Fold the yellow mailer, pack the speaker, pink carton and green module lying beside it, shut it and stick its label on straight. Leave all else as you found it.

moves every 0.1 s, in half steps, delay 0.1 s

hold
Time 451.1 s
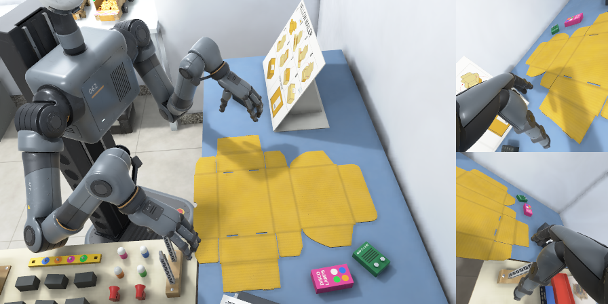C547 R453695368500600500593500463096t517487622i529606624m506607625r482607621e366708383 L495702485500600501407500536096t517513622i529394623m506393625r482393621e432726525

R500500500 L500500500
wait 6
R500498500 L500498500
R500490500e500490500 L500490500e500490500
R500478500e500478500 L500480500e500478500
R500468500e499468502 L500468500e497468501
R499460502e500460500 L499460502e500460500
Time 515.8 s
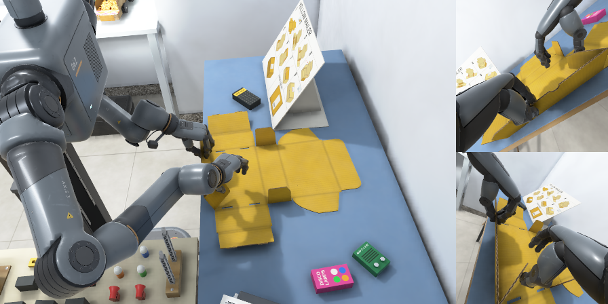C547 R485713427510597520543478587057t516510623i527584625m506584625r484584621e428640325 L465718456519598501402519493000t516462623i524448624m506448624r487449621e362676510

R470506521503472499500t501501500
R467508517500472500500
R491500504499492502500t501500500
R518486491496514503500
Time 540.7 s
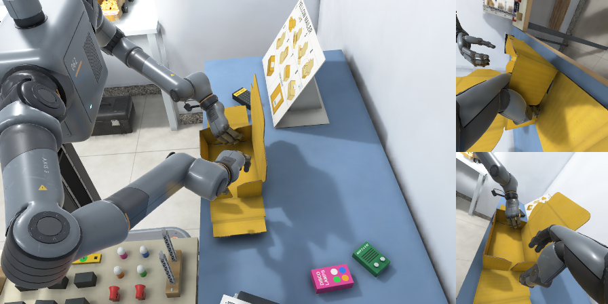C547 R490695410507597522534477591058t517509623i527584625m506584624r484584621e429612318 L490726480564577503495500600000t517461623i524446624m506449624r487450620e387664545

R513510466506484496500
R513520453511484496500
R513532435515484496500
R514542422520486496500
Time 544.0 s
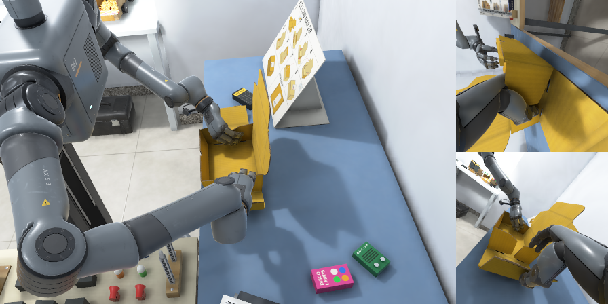C547 R493700407508591540516460590060t516508623i527584625m506584624r484584621e429622319 L490725480574567504495500600000t517461623i524445624m506448625r487450620e381665542

R494462596e545484518
R494480596t501503501e555488525
R495496589e558496531
R494510584t501504500e562496538
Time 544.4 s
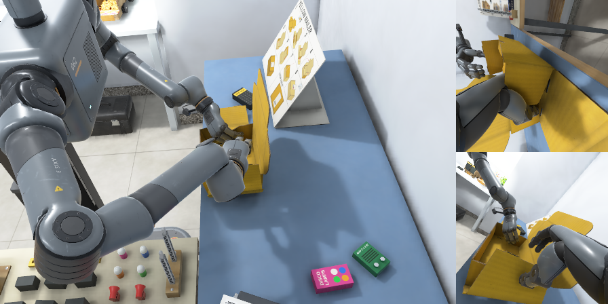C547 R492692427507591540516460590059t516508624i527584625m506584624r484584621e440619324 L490725480575567504495500600000t517461623i524446624m506448625r487450620e381666542

R495518576e563488540
R497512546e543488530
R500504509t501503500i500498500m500497500r500497500e508498506
R504488462t500503500i500499500m500499500r500496500e462512474
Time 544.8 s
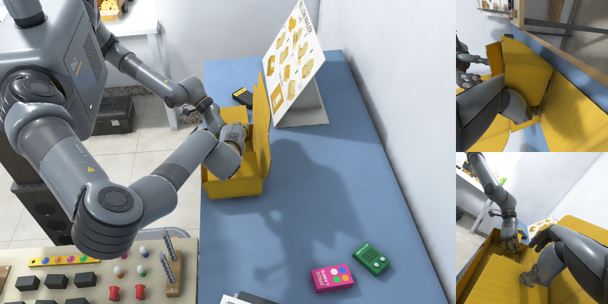C547 R490695439507591540516460590057t517510624i527584625m506584624r484584621e449617330 L490725480574567504495500600000t517461623i524446624m506448625r487450620e380666542

R507476423t501512499i500494499m500497499e429512453
R509474406t501521497i499488499m500494499e425500453
R510478404500498500500t501525495i499485498m500491499e432490461
R510484409497496501500t499491501i500503500m500500501e446486473
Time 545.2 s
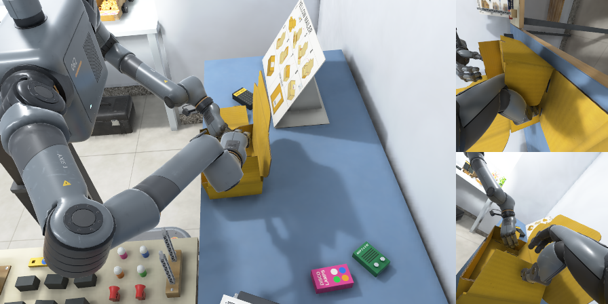C547 R492690423508591540516459590034t518526622i526574624m506578624r484580621e433617320 L490725479575567504495499600000t517461623i524446624m506448625r487450620e381666542

R511492411496494500500i501508501e457480478
R512500414490492497500
R514506420484488496500
R514512427479482496500t500498500
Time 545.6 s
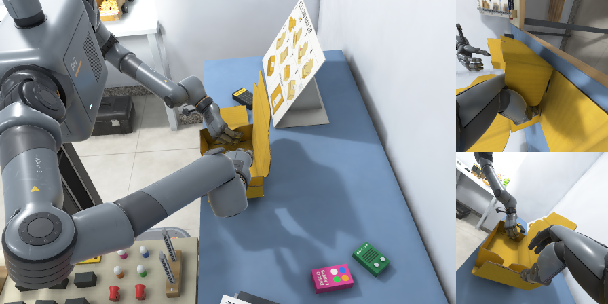C547 R494688403508593535511464593049t517514624i526579625m506580625r484580621e427613317 L490725480575567504495500600000t517461623i524446624m506448625r487450620e381666542

R513514435476480495500
R514514437472480493500
R511516443474480494500
R507510463484488496500
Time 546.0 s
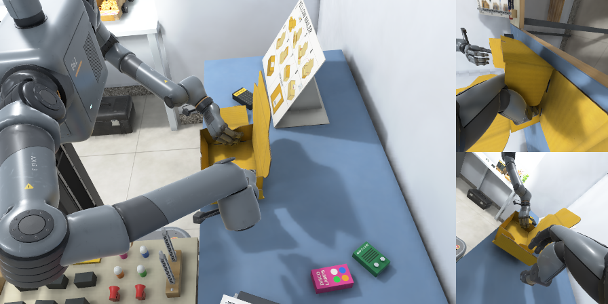C547 R496691389508597521497479598050t517513624i527580625m506580625r484580621e427612317 L490725480575567504495500600000t517461623i524446624m506448625r487450620e380666542

hold
hold
R503500504500500500500
hold
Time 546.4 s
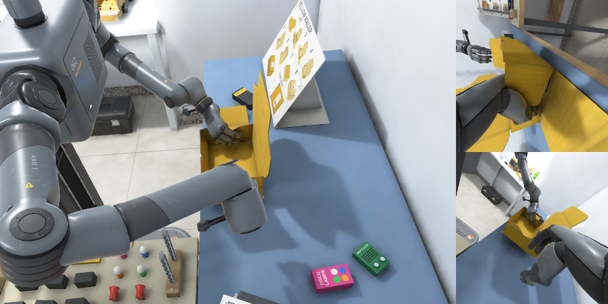C547 R497692384509598515492486599050t517513624i527580625m506580625r484580621e427611317 L490725480575567504495500600000t517461623i524446624m506448625r487450620e380666542

R498502508t500503500i500497500m500497500r500497500 L499522506501500494500
R480506539496500496500t500505500i500495500m500495500r500495500 L499522506501500498500
R461510572488500492500t500505500i500495500m500495500r500495500e503486499 L500520504498500504500
R454508591487500489500t500505500i500496500m500496500r500496500 L502518505498502508500
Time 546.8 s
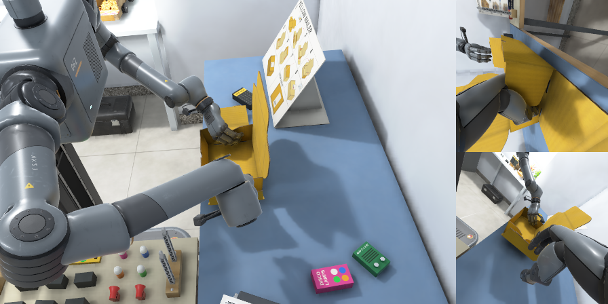C547 R494693390511599512491489599043t517516624i526576625m506576625r485577621e427611317 L490726479573568505495499600000t517461623i524446624m506448625r487450620e381666542

R453508593489500490500m500499500 L501516507497502510500
R455516589491500491500t501512498i499493499m500497499 L502514505499500511500
R462524584493500492500t500502500i500498500m500499500 L503514504498500513500
R470536581496500494500t500498500i500501500
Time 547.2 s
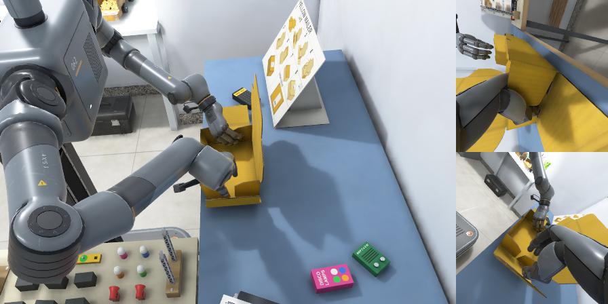C547 R483697411519598503491499600029t517525623i526570624m506572624r485574621e432616319 L490726480567574503495500600000t516461622i524446624m506448625r487449620e386664545

R478544574497500496500 L501514503500500504500
R489530544
R497512514
R500504500501500498500
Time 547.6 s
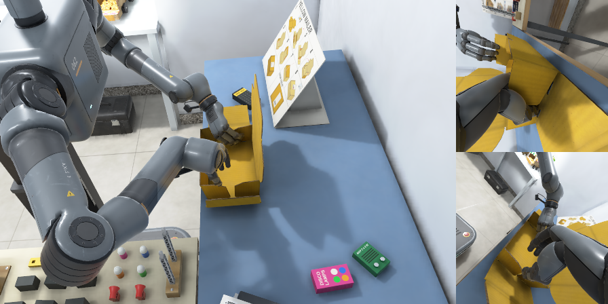C547 R479703422520598502491500600036t517521623i526573625m506573624r485574621e435626323 L490726480566575503495501600000t516461622i524446624m506448625r487449620e386664545

R501502498
hold
R502506501t500502500i500497500m500497500r500497500
R497528501498502504500t500505500i500495500m500495500r500494500
